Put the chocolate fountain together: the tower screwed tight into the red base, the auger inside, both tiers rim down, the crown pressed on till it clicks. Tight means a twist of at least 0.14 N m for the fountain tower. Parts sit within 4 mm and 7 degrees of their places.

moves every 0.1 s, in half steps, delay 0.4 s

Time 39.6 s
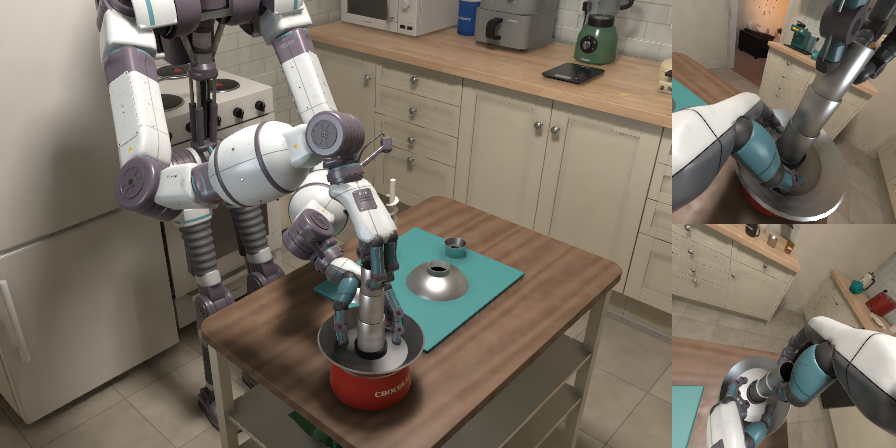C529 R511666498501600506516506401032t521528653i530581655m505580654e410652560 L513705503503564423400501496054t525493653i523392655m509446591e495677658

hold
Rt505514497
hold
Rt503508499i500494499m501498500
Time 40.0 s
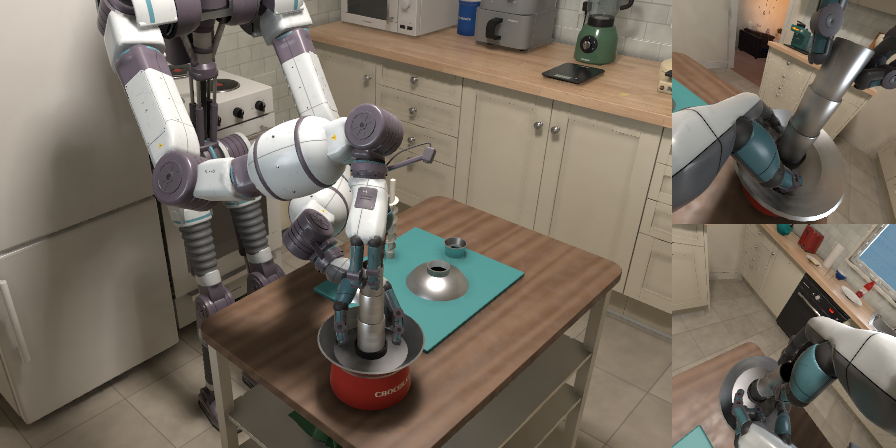C529 R511666497504600504463506407032t520528653i530580655m505580654e422650564 L513705503503564423400501496054t525493653i523392655m509446591e495677658

R506508499t500501500i500499500m500499500
Rt499500500i500501500m500501500
Rt500499500
R504508498i500501500m500501500
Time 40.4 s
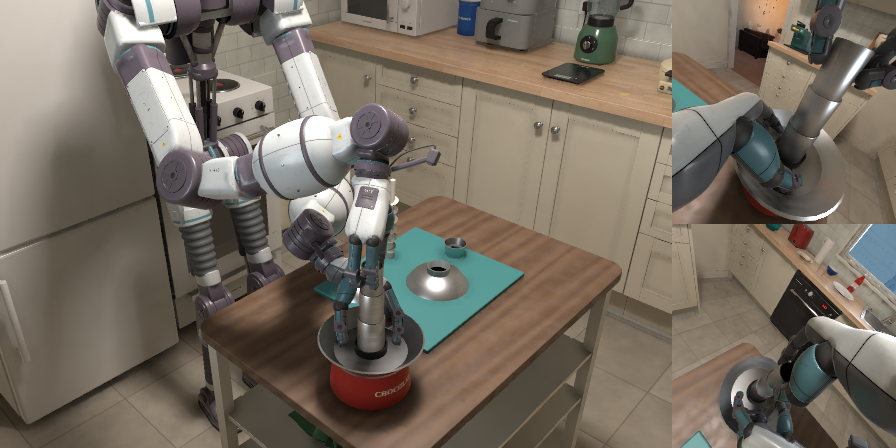C529 R511666497503600503461504408033t520527653i530580655m505580654e422650564 L513705503503564423400501496054t525493653i523391655m509446591e495677658

Rt500499500i500501500m500501500
R503504499502494501500t500496500i500504500m500504500
R503504499500482500500t501494500i500509500m500510500e479502489
R504504498500458500500t501497500m501510500
R502502497500424500500t501500500m501505500
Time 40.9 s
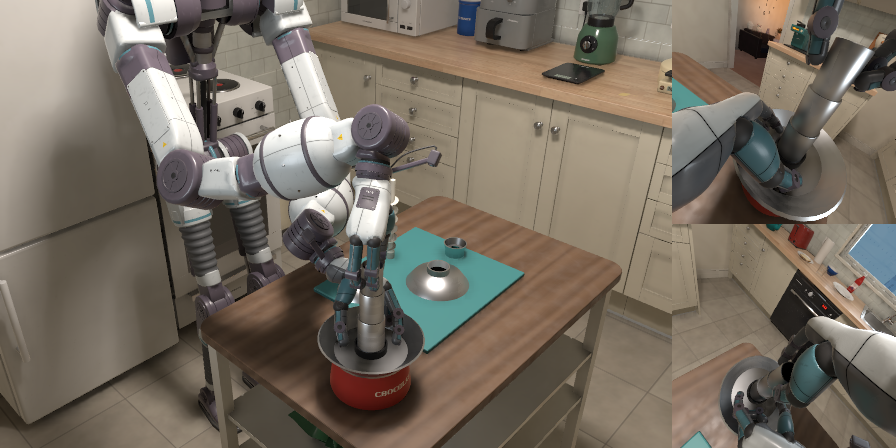C529 R511667497503600503461504408036t520526653i530582655m505582654e422650564 L513705503503564423400501496054t525493653i523392655m509446591e495677658

R500500500501398498500t501503500
R499500502499388497500m500499500e401504466
R500500500499386497500
R500500500499390497500t500501500
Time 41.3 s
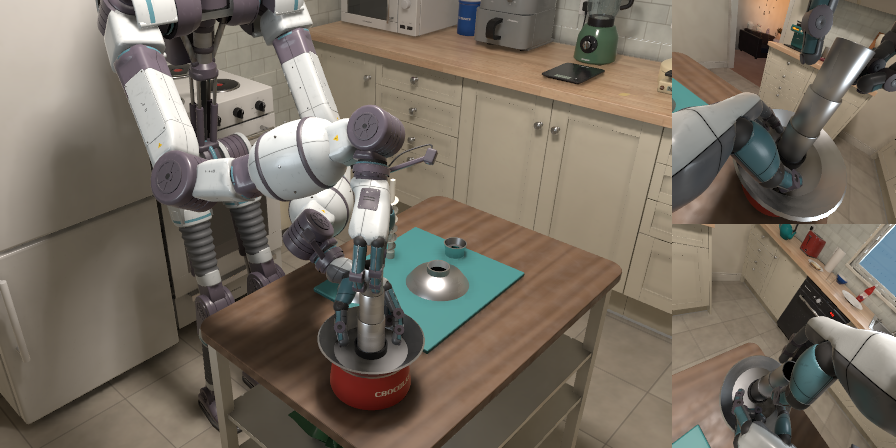C529 R512667498501600504484504401049t521521653i530590655m506592655e414652561 L513705503503564423400501496054t525494653i523392655m509446591e495677658

R500498500500396496500
R500500500502402497500
R498502499502404497500
R499502497502404497500
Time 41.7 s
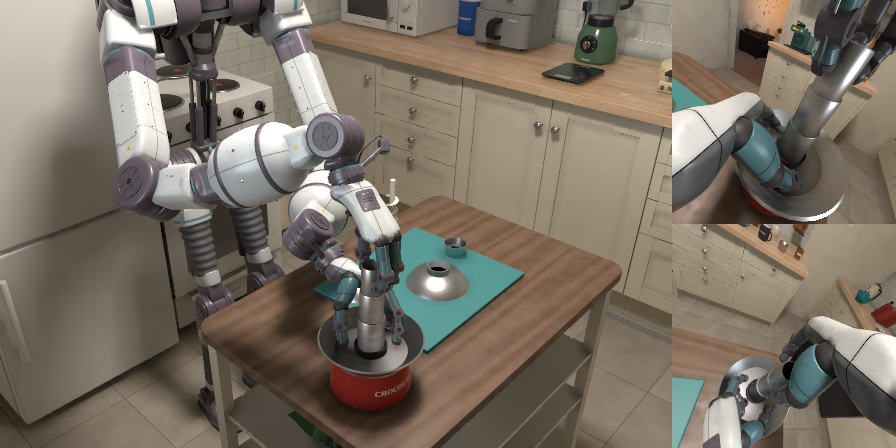C529 R512667499495600503561505421047t521524653i530591655m506592654e397650554 L513705503503564423400501496054t525493653i523392655m509446591e495677658

R499502497501404498500e528446475
R501500498503404499500e533418464
R498500496502404501500
R495500492500404500500e580424489
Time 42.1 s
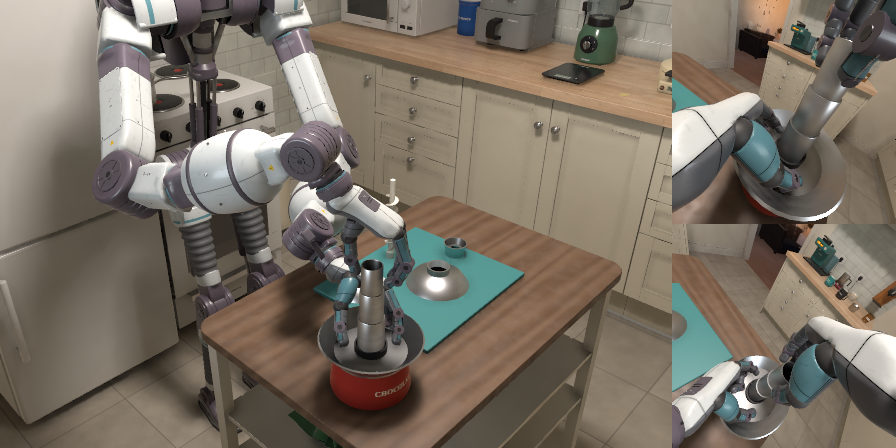C529 R511667499494600500598506483046t521524653i530591655m506592654e395643549 L513705503503564423400501496054t525493653i523392655m509446591e495677658

R499502497502402501500e600424502
R500498496499402502500
R501504498501412503500
R501500498501430503500
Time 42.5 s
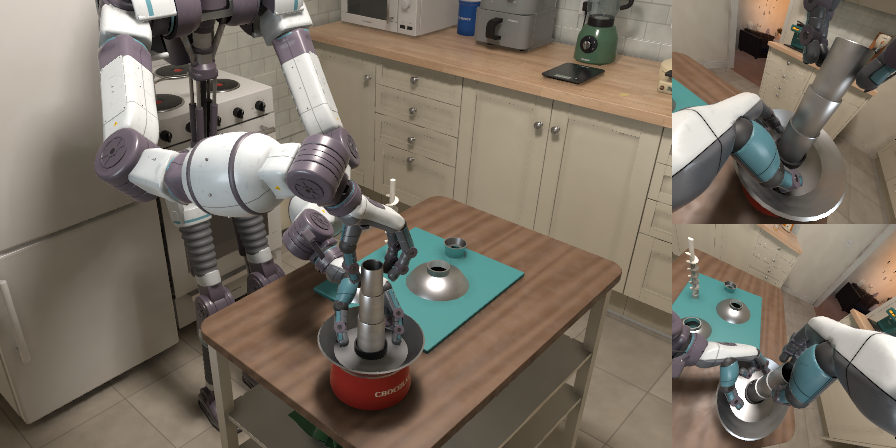C529 R510667499495600497585506552046t521524653i530591655m506592654e406628544 L513705503503564423400501496054t525493653i523392655m509446591e495677658

R501498498498458503500
R499500497498482503500
hold
hold
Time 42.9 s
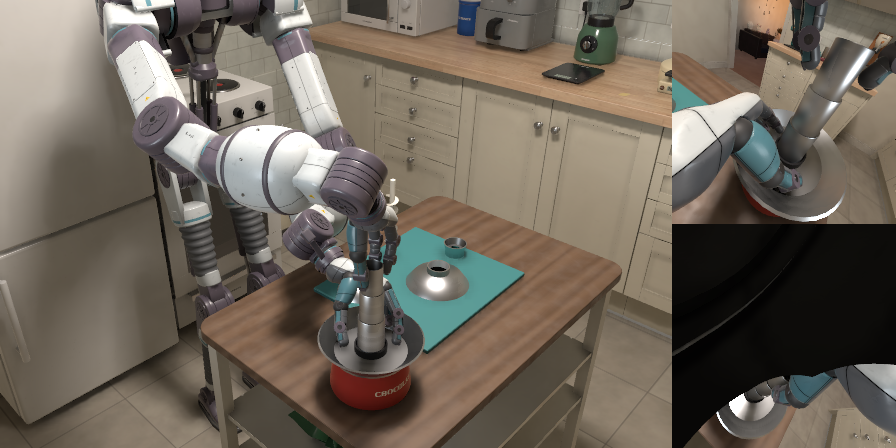C529 R510667499499600496534504594046t521524653i530591655m506591654e427613547 L513705503503564423400501496054t525493653i523392655m509446591e495677658

R502502497502504501500i499498500m500499500
R504504498502508501500t500504500i499494500m500496500
R502504497t500505500i500494500m500495500
Ri500493500m500495500
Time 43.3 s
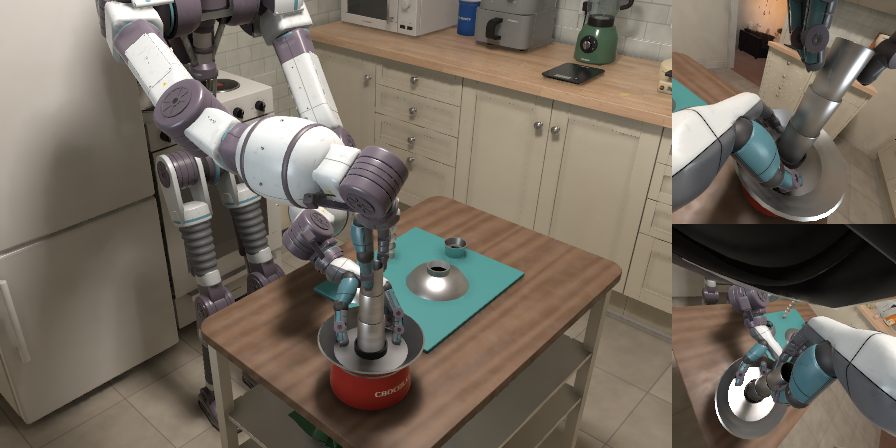C529 R509666499498600495521505598046t521524653i530591655m506591654e430610548 L513705503503564423400501496054t525493653i523392655m509446591e495677658

Rt500499500i500493500m500495500
Ri500493500m500495500
Ri500498499m500495500
R499502497500504500500m500495500
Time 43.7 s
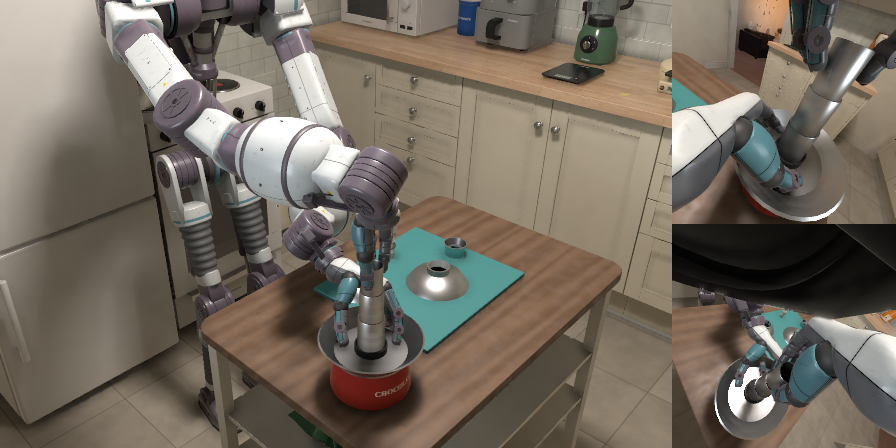C529 R510666499498600495524505597038t521527653i530585655m506587654e430611548 L513705503503564423400501496054t525493653i523392655m509446591e495677658

R500502496500514500500i500500499m500495500
R502504497500530500500t501505499i500496499m500499499
R504504498500558500500t501512498i500491498m500497498
R502504497503584499500t501519496i500487497m500495497e395568478
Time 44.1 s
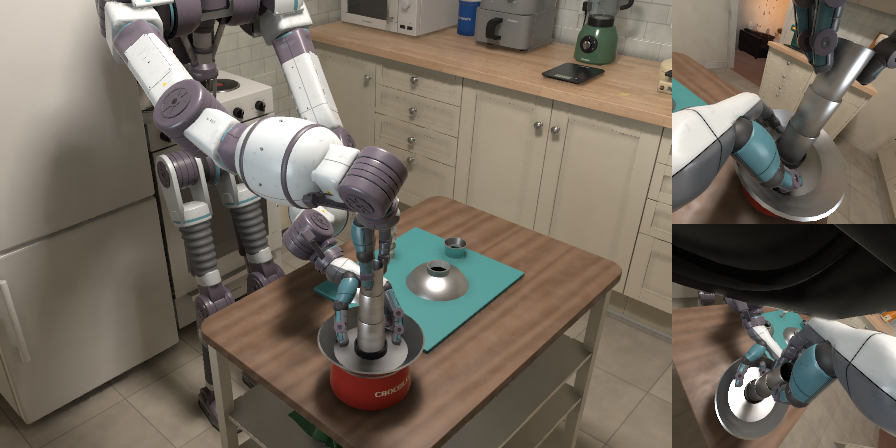C529 R510666499498600495524505597035t521526653i530582655m506581655e429611548 L513705503503564423400501496054t525493653i523392655m509446591e495677658

R500502496504596498500t502521496i499487497m500494498
R502502497502598497500i499486496m500493498
R504502498502598497500e413582511
R504502498502600497500e448604538
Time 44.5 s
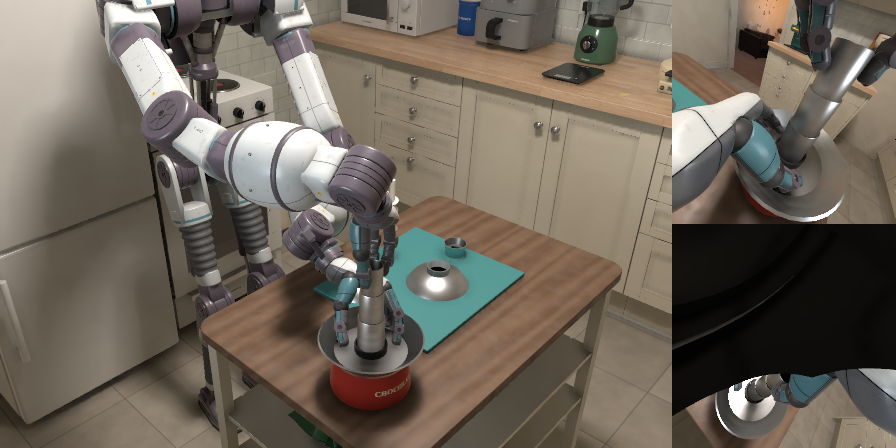C529 R510666499495600495554507584032t521527653i530580654m506580654e416621545 L513705503503564423400501496054t525494653i524392655m509446591e495677658

R502504497502602497500e469604549
R502504497499600497500
R502504497498598499500
R502504497500598500500e499540528
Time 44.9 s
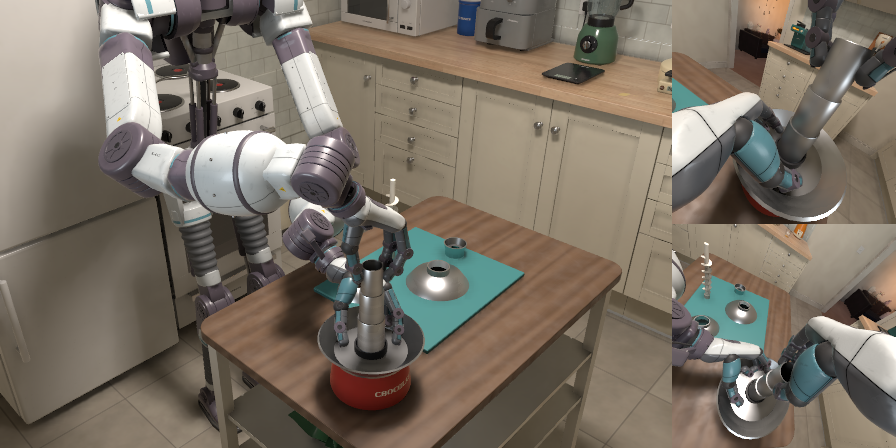C529 R511667499493600500596507527031t520529653i530580655m505580655e399638547 L513705503503564423400501496054t525493653i524392655m509446591e495677658

R503504495500600500500
R503504495500602500500
R500506496500606500500
R500506496501608503500
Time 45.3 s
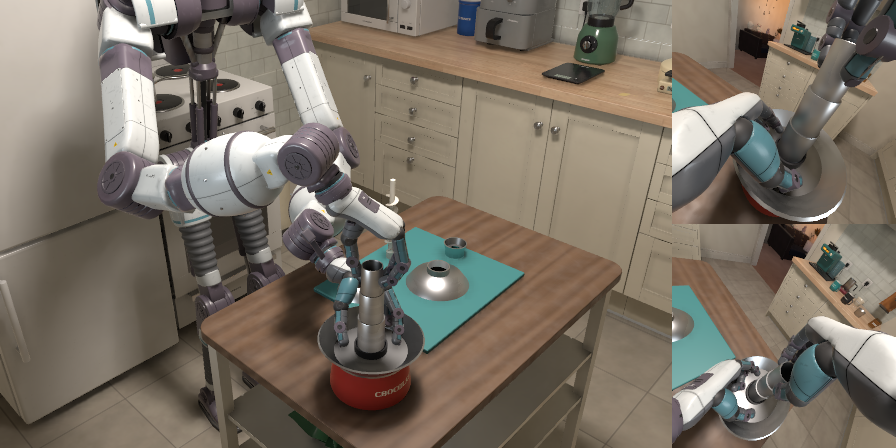C529 R511667499495600503589506455031t521529653i530581655m505580655e396650554 L513705503503564423400501496054t525494653i523392655m509446591e495677658

R503506495501604503500
R502506497500588504500
R502506497500570504500e564482515
R502506497500552504500e542476501
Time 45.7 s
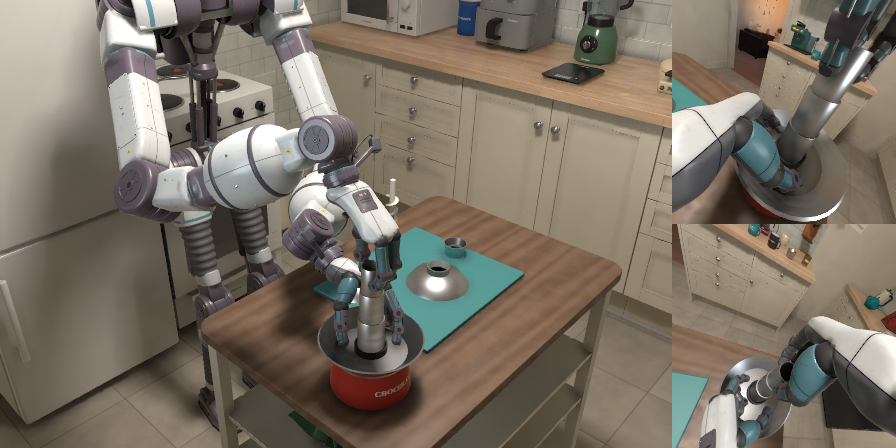C529 R511667498501600506532505405031t521529653i530580655m505580654e407655561 L513705503503564423400501496054t525493653i523392655m509446591e495677658

R501506498501536503500
R501504498501518503500t508520496
hold
hold
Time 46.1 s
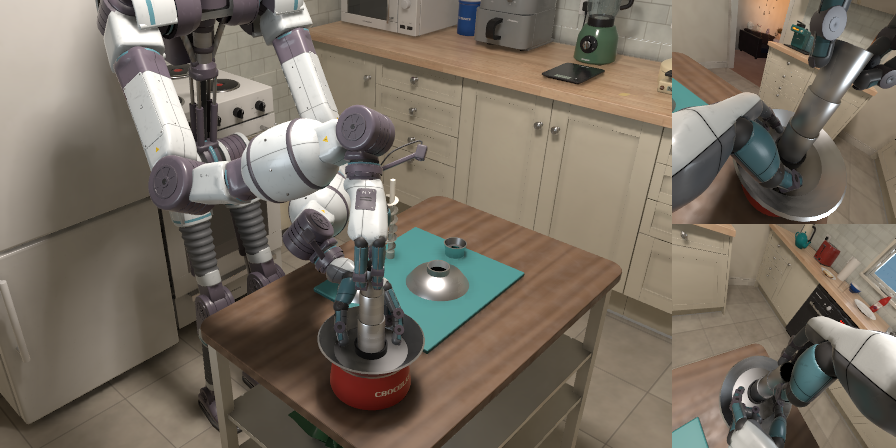C529 R511667497503600504473505404031t517528653i530579654m505580654e420652564 L513705503503564423400501496054t525493653i523392655m509446591e495677658

R501502498500502500500t506514497i499491497m501495498
Rt502504499i500497499m500499499
Rt500499500i500501500m499500500
Rm500501500 L503514499
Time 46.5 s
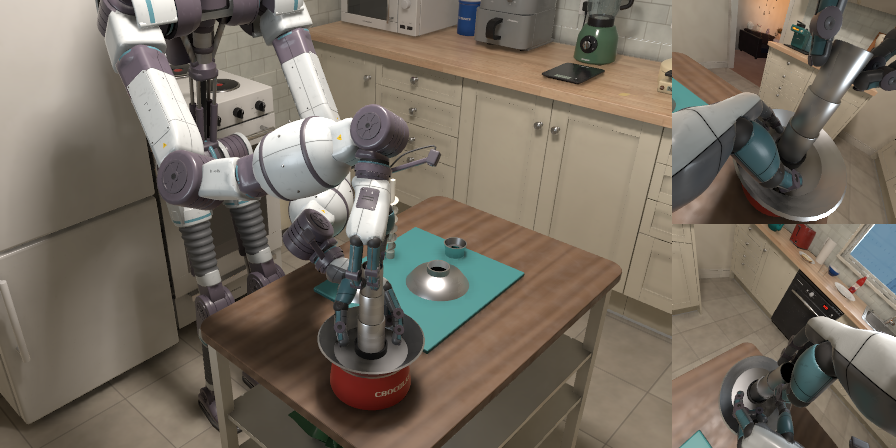C529 R511667497503600504463505407031t517528653i530579654m505580655e422651564 L513705503503564423400501496054t525493653i524392655m509446591e495677658

Ri500501500 L501500506
R501498498t500499500m500501500 L502482515
R501484498t500497500i500503500m500503500 L502448527e520502520
R502466501t502494500i500509500m500509500 L500422538t499501500i499499500m500500502e527500524
R501454503t504491500i499512500m501511500 L497424538i500499500e524500522
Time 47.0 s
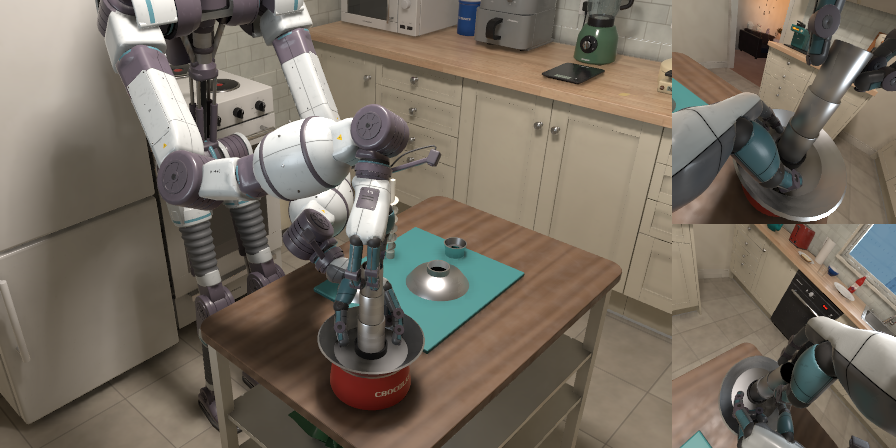C529 R511667497503600504462505408035t517526653i531581655m505582655e422651564 L513704504503564423400500496054t524493653i523391655m509446591e495677659

R501452503t504491500i499513500m501512500e521486501 L497450531m500500501
R499456497t502492500i499512500m500511500e545508533 L499478513
R499478497t501494500i500509500m500509500e540514537
Rt501497500e517510518
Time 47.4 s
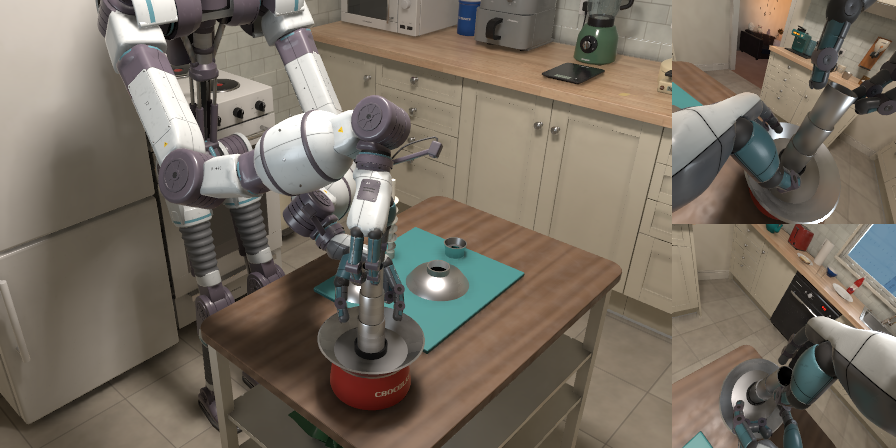C529 R512660497503600503462504408050t519520653i530590655m505591655e424648563 L513690511503564423400500496055t521494653i521390655m509446593e500678663

R498506499t501500500
Ri500501500
Rt500501500
hold
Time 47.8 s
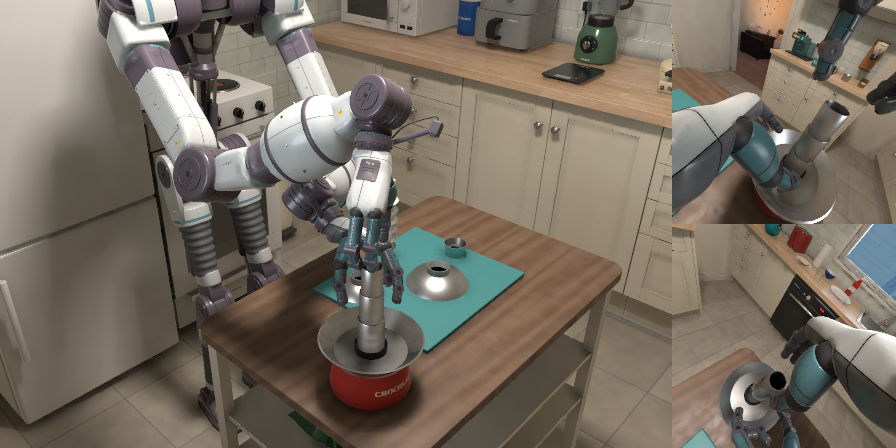C529 R512654497503600504462505408070t521512653i530602655m506603655e430649568 L513687512503564424400500496056t521494653i522390655m509446593e501678664

R500504504 L501506503
L501506503
R499502502
hold
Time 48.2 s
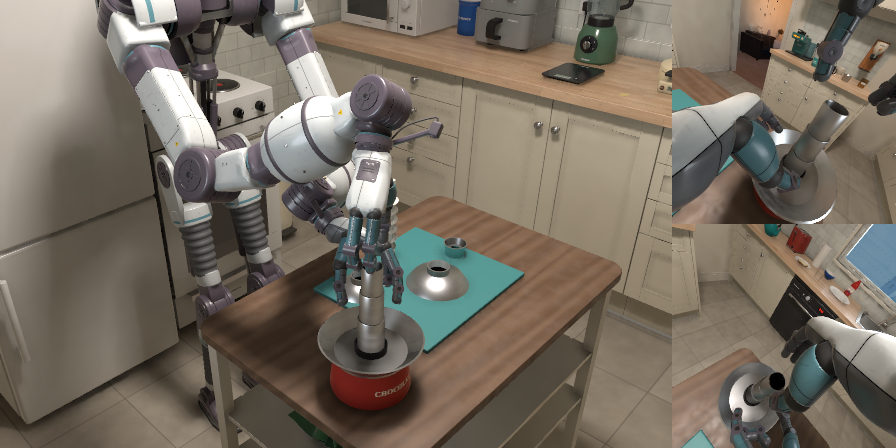C529 R511653497503600504462505408070t521513653i530603655m506603655e430649568 L513687512503565424400500496056t521494653i522390655m509446593e501678664

hold
R498502499 L501502503
R487502499495496492500t500497500i500504500m500504500 L510502518t500497500i500504500
R473502497491492480500t500493500i500507500m500507500 L517500537t500493500i500508500
R452506493488488466500t500490500i500510500m500510500 L516484565t500490500i500510500
R434506491484484454500t500489500i500510500m500510500 L510460585t500489500i500510500e533516568
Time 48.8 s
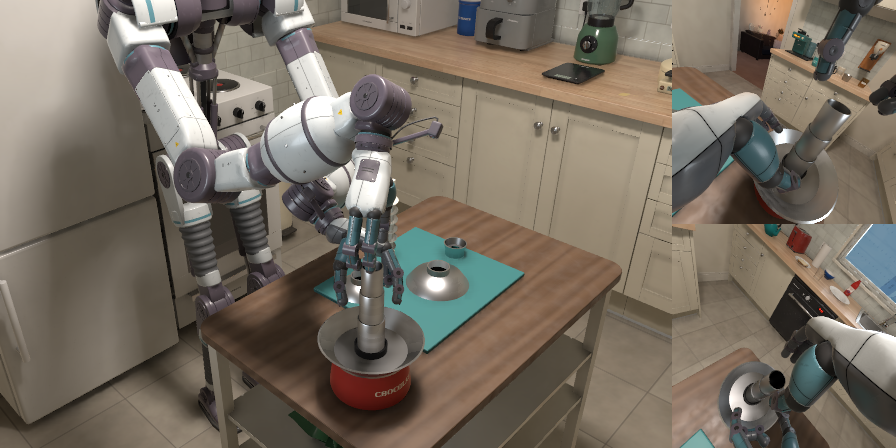C529 R511653497503600504462505408070t521513653i530603655m506603655e430649568 L513687513503565424400500496056t521494653i522390655m509446593e501678665

R419510489482480443500t500492500i500508500m500508500 L506444599t500490500i500510500e538512571
R413514487484478435500t500495500 L501432603502502501500t500491500i500511500e536508570
R410520485490478434500 L504432602504506500500t500491500i501511500e542502572
R412520482491478435500 L515430600506512499500t500491500i501505500e555492573
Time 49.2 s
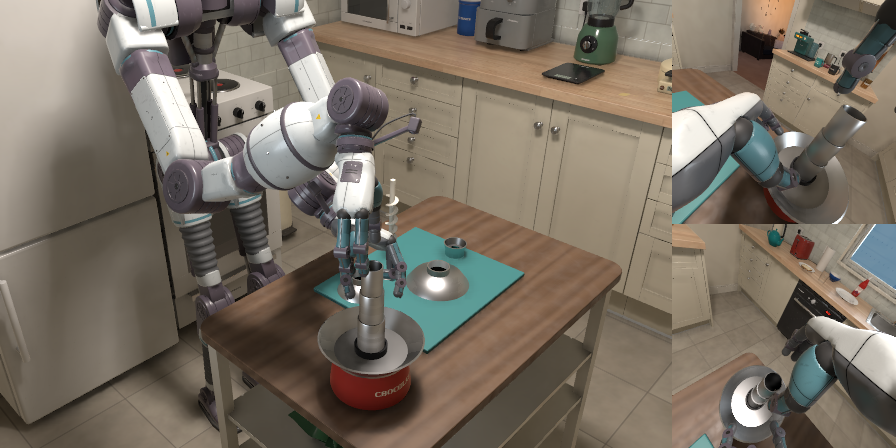C529 R505654496521598497469504405087t521504653i530612655m506612655e414663571 L516685523503565424400500496043t521486653i522399655m509446593e505682675

R418524483492478438500 L524434600507518500500t500497500i501504500e566482580
R427524484494480442500 L532436603507522500500t500497500e572474588
R444514488496484455500 L536442608507524500500i500502500e576464600
R461512490496490469500 L537458613510526499500t500493499i500506499m500500498e574456615
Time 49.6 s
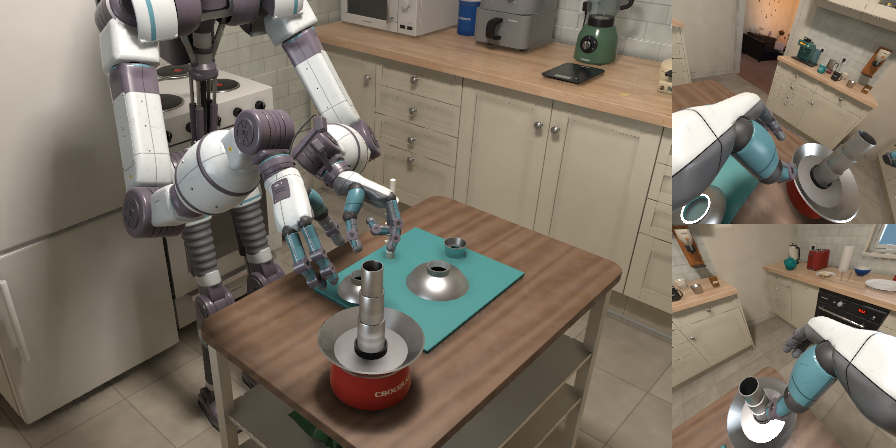C529 R489656494562578495488503401100t521498653i530618655m506618655e384683585 L517670545501565424400500499024t521474653i522413655m509446593e515682691

R480508494499496483500 L537474616510528499500t500498500i500501500m500499500e570448632
L538488619510528499500m500500501e563440647
L538496619508526498500t500501500m500500501e555428656
L536496615508526498500e548412659
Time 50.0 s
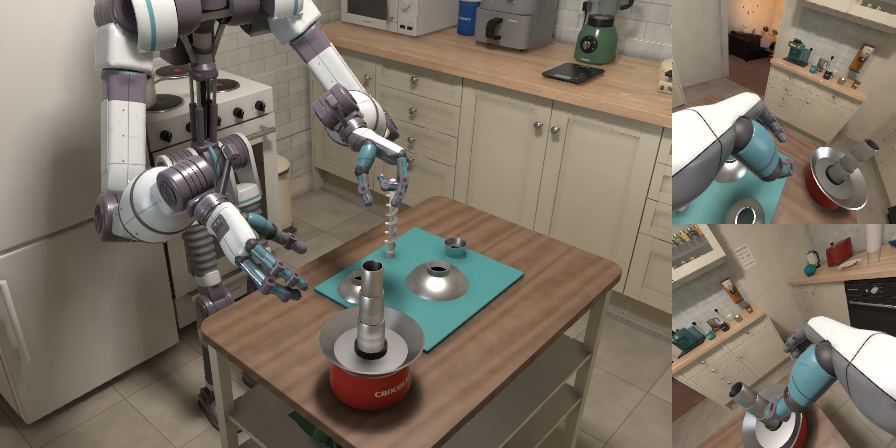C529 R477658491586552503503501400100t521497653i530618655m506618655e367689595 L523658568490569428401501515019t521470653i523415655m509446593e530675713

L532498610508526498500e540400653
L531500605508524498500e533390646
L527510595508524498500e521384634
R501498498 L522524585508524498500e512382619
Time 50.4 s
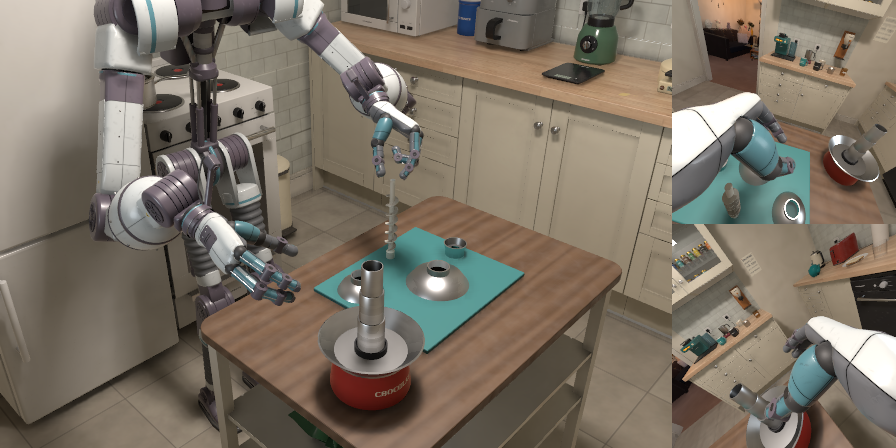C529 R475658491588547504505500400100t521497653i530618655m506618655e366690596 L531655594478574436406501533017t521468653i523416655m509446593e542660745

L508536558507520500500
L496542517
L492532490
L496516491
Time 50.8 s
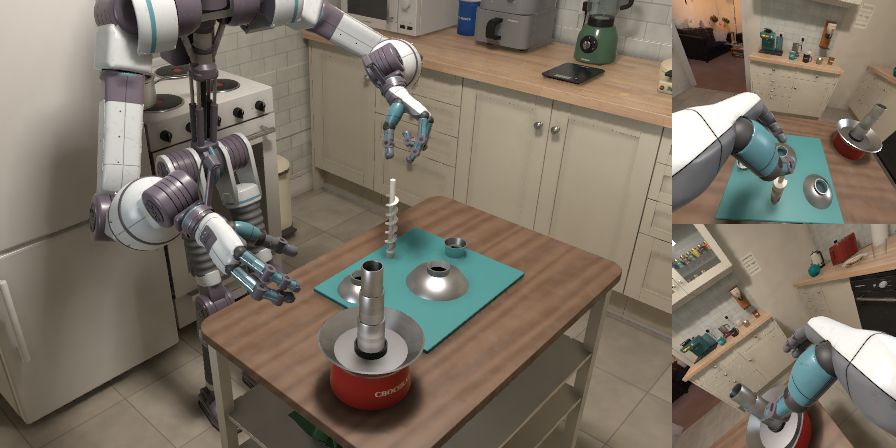C529 R475658491588547504504500400100t521497653i530618655m506618655e366689596 L536657616470578445413501549017t521468653i523416655m509446593e547637774

hold
hold
hold
hold
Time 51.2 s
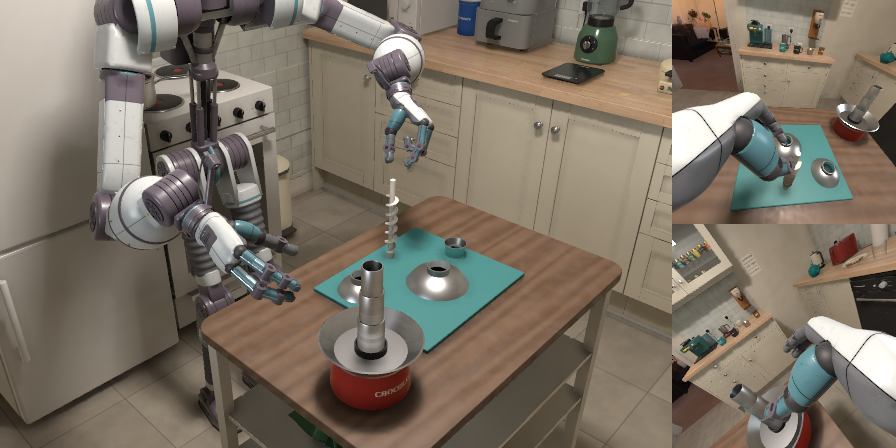C529 R475659491588547504504501400100t521497653i530618655m506618655e366690596 L535664619466579449417500555017t521468653i523416655m509446593e546636776

hold
R501500498 L499500497
L501498498
hold
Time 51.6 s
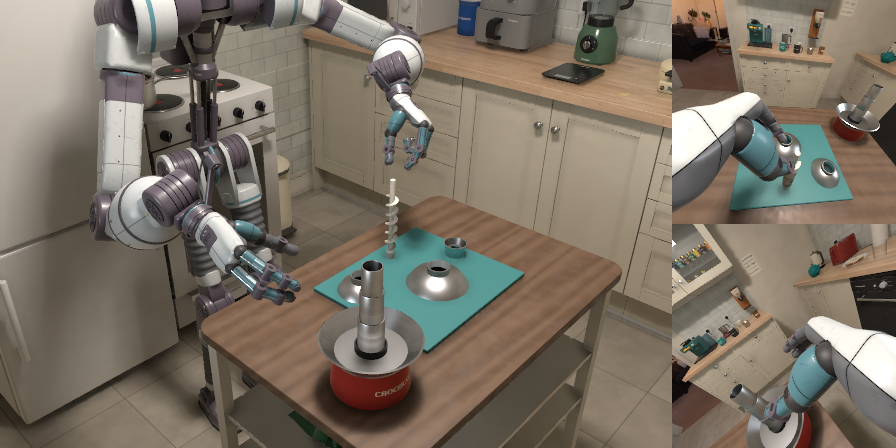C529 R475658491588547504504500400100t521497653i530618655m506618655e366690596 L535664620466579449417500555017t521468653i523416655m509446593e546636776

hold
hold
L498512496
L495526490
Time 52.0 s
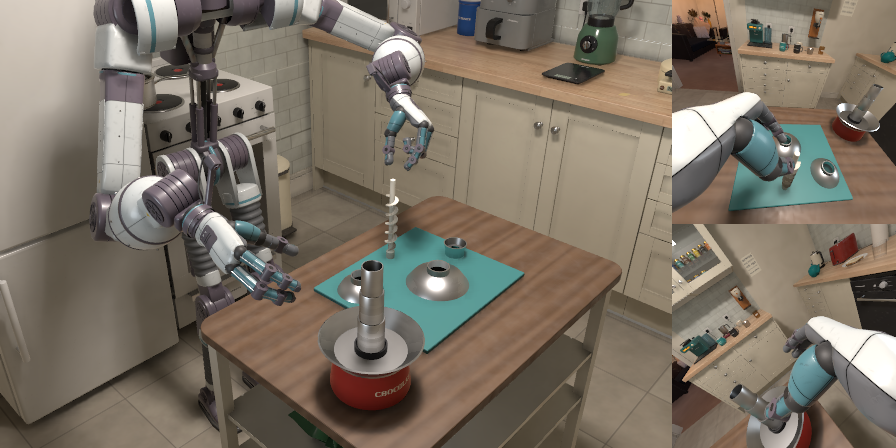C529 R475658491588547504504501400100t521497653i530618655m506618655e366689596 L536664619466579449416500555017t521468653i523416655m509446593e546636776

L490538482
L487542475
L488536478
L489526484
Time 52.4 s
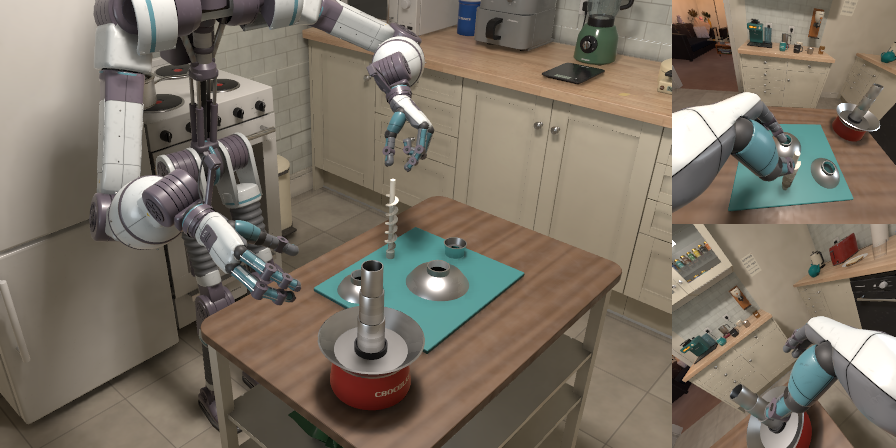C529 R475658491588547504504501400100t521497653i530618655m506618655e366689596 L535666618466579449417500555017t521468653i523416655m509446593e545638775

R500498500 L494512491
hold
hold
hold
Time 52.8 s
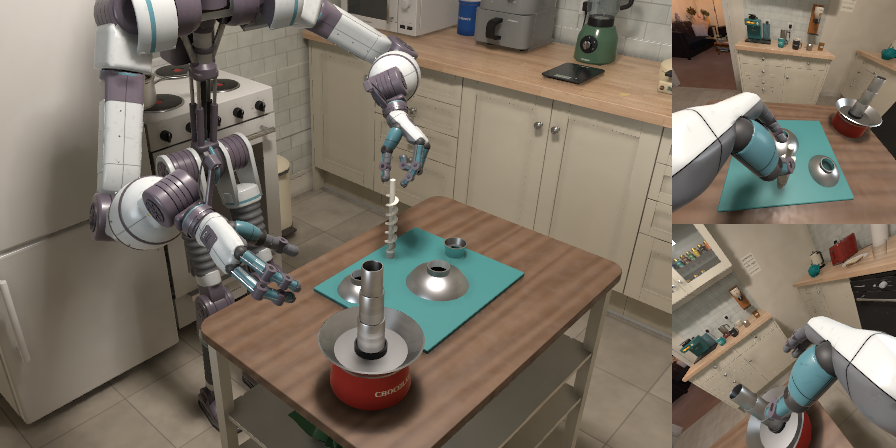C529 R475658491588547504504501400100t521497653i530618655m506618655e366689596 L533674614466579449417500555017t521468653i523416655m509446593e542647771

Lt506495501i502504500
Lt505497502
Lt504496501i502503500
Lt502493500i502504500
Lt502492499
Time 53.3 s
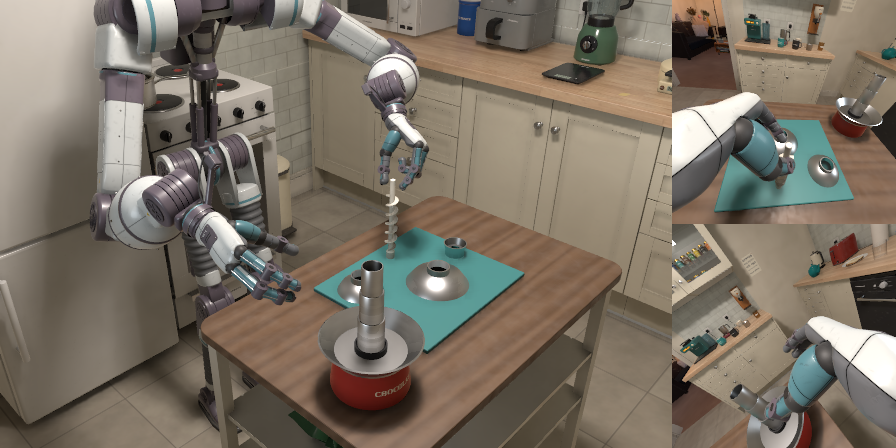C529 R475658491588547504504501400100t521497653i530618655m506618655e366689596 L532674614466579449417500555015t523467653i524417655m509446593e542647770

Lt502492499i502504500
Lt501493499i502504500
Li502504500
Lt501496500
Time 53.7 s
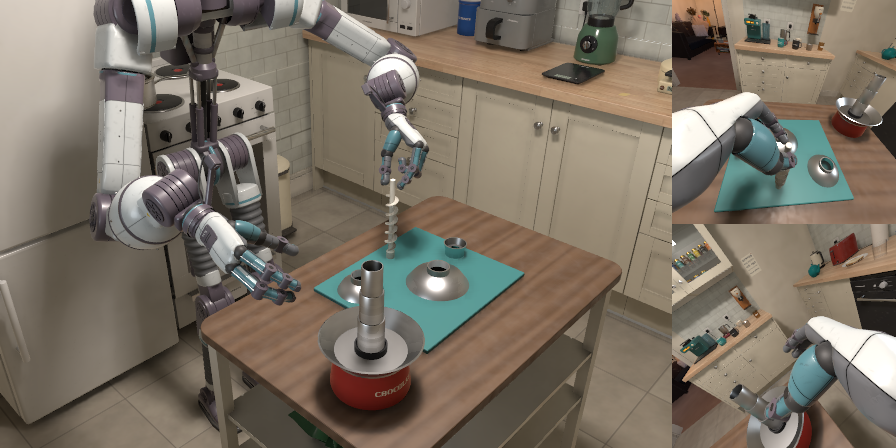C529 R475658491588547504504501400100t521497653i530618655m506618655e366689596 L532674614466579449416500555005t527459654i526422655m509446593e542647770

Lt501494499i502504500
Lt502492498
Lt502491498
L500498500i501504500
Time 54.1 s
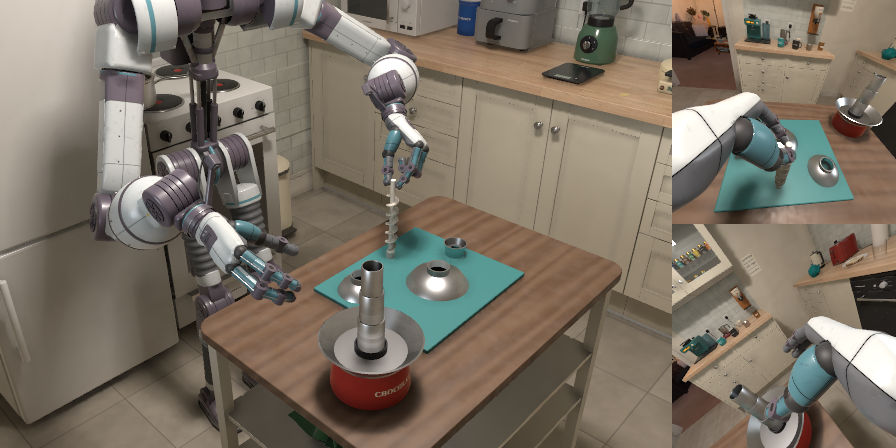C529 R475658491588547504504501400100t521497653i530618655m506618655e366689596 L532674613466579449417500555000t528455654i529425655m509446593e542647770

L500486500t501494498
L499470497
L498448492500502500500
L497434482500504500500e527486469
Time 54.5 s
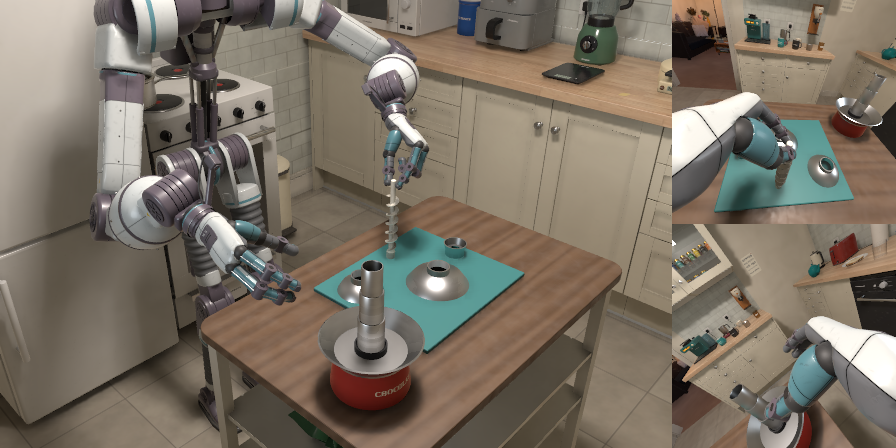C529 R475658491588547504504501400100t521497653i530618655m506618655e366689596 L532674614466579449416500555000t529452654i531423657m509446593e542647770

L496434450500506500500e530504434
L491444421500510500500
L487448404500512500500
L487448402500512500500
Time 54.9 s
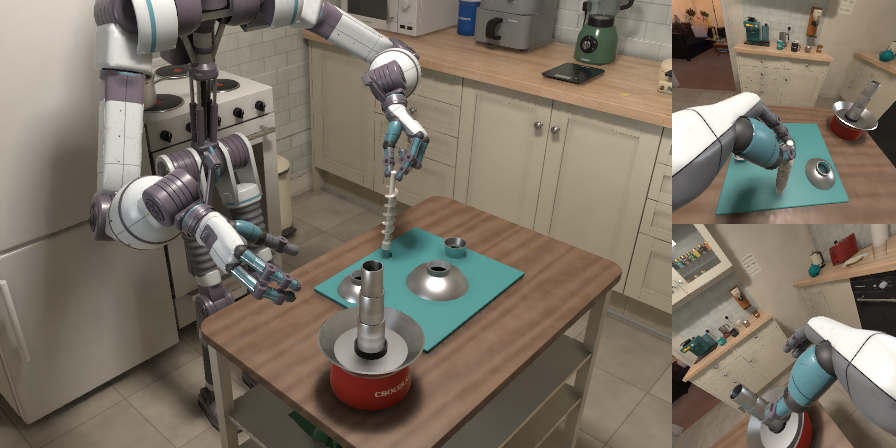C529 R475658491588547504504500400100t521497653i530618655m506618655e366690596 L532664612466579450417500556000t529451653i532423657m509446593e545645767

L487448404500512500500
L486448406500512500500
L486448406498512499500
L487448404498512499500
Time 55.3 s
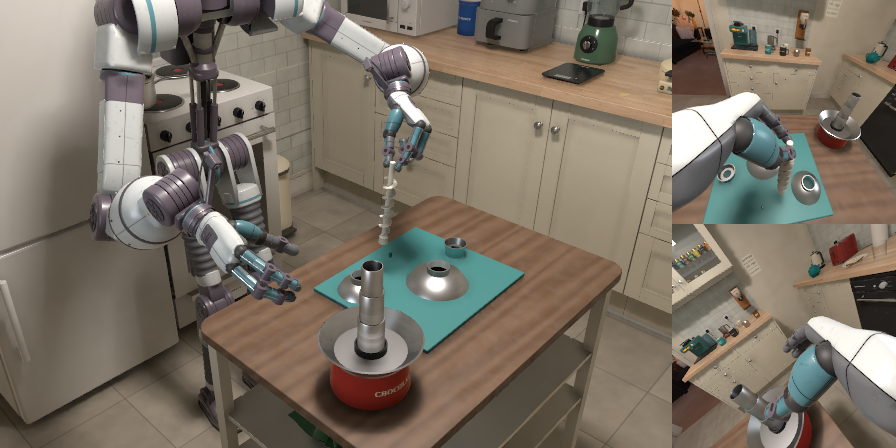C529 R475659491588547504504501400100t521497653i530618655m506618655e366690596 L530653593462579453422500562000t529451653i532423657m509446593e550651743

L489450405500512500500
L489450405500510500500e504476393
L486450406498510499500e502470397
L486448406497512501500
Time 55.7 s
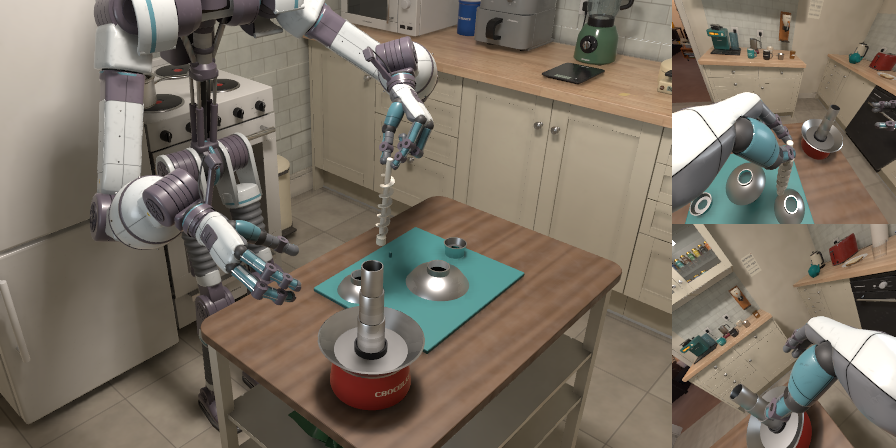C529 R475658491588547504504500400100t521497653i530618655m506618655e366690596 L526641573458580457428500570000t529451653i532423657m509446593e553651716

L486450406497512501500
L489448405498510499500
L489448405500510500500
L487450404500510500500
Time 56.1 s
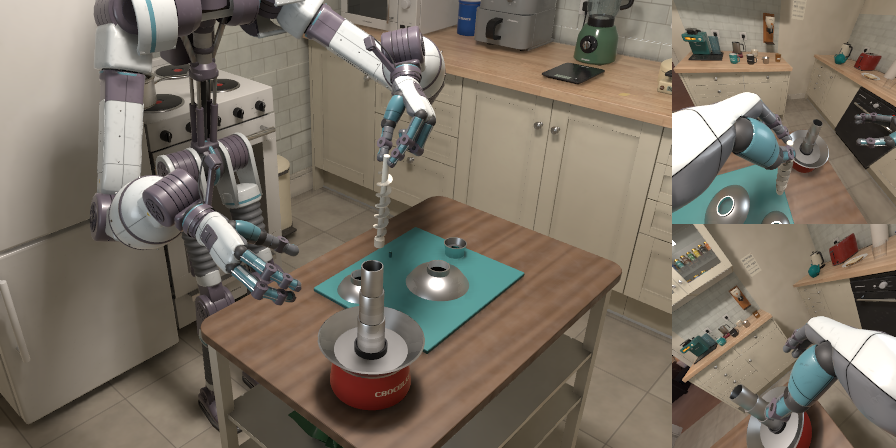C529 R475658491588547504504501400100t521497653i530618655m506618655e366690596 L523630552454580461435499576000t529451653i532423657m509446593e553644693

L487450404498510499500
L489450405497510501500
L489450405497510501500
L488452407498510499500
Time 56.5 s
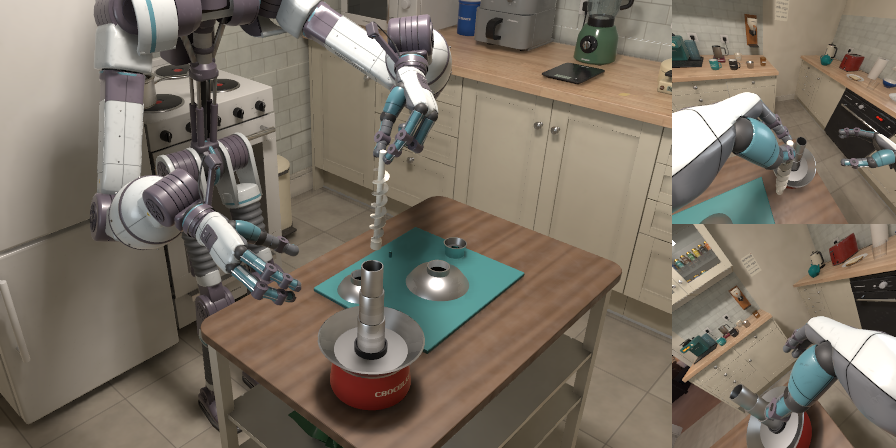C529 R475658491588547504504500400100t521497653i530618655m506618655e366690596 L520619531450580466442499581000t529451653i532423657m509446593e549635671

L490456415498510499500
L493466429498508499500
L497490453
L499510476497500501500
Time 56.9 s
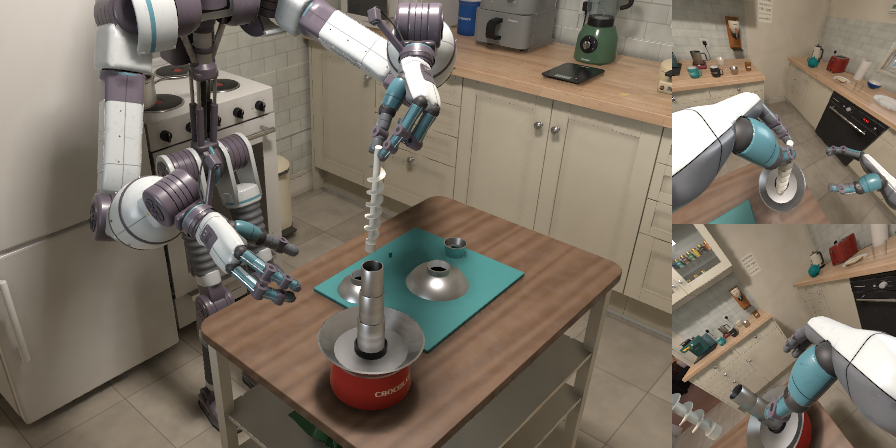C529 R475658491588547504504500400100t521497653i530618655m506618655e366690596 L517608511447580471450499586000t529451653i532423657m509446593e543623651

L503514492
hold
hold
L500502500
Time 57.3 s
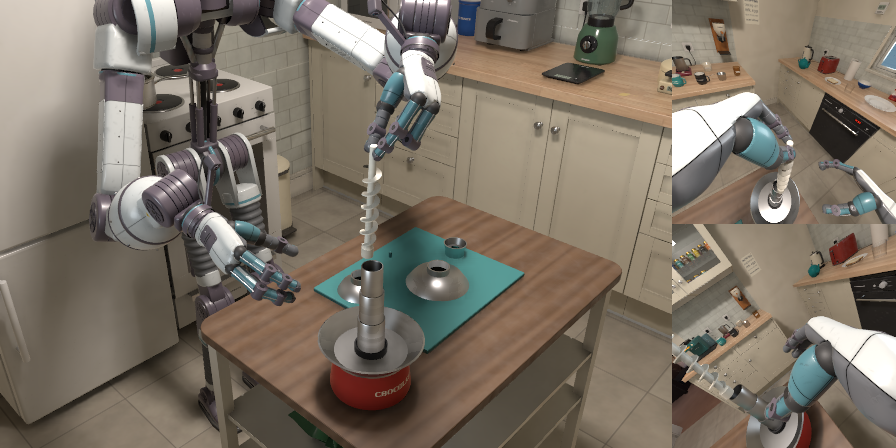C529 R475659491588547504504501400100t521497653i530618655m506618655e366690596 L516605500446580473454499589000t529451653i532423657m509446593e537616641

hold
hold
L501498503498488499500e508500510
L498498506498476496500
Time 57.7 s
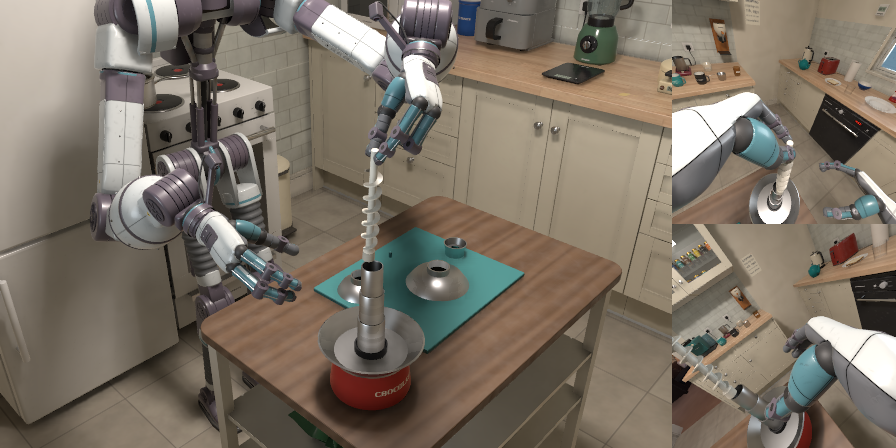C529 R475658491588547504504500400100t521497653i530618655m506618655e366689596 L516606500446579472453499589000t529451653i532423657m509446593e537617641

L494500510498470496500
L492502509497466498500
L491502506497464498500
L491502506498464496500
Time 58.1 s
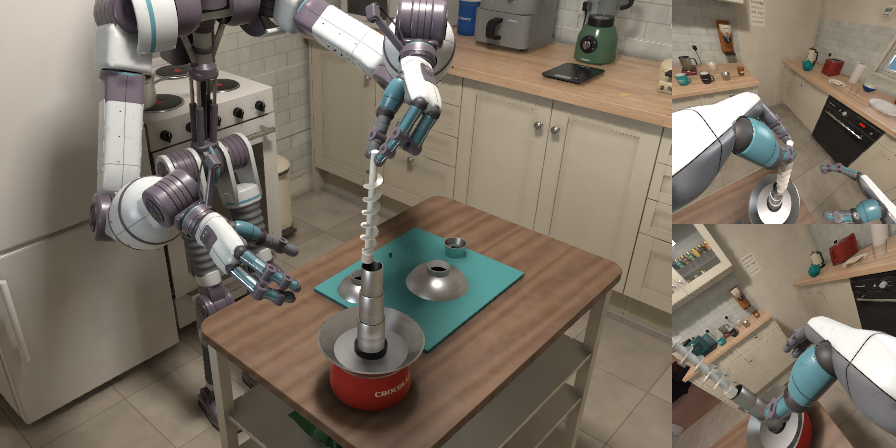C529 R475658491588547504504500400100t521497653i530618655m506618655e366689596 L516606500449580467446501584000t529451653i532423657m509446593e538617643

L491502506498466496500
L491502506498466496500
L491500506498464496500e489502488
L491500506498464496500
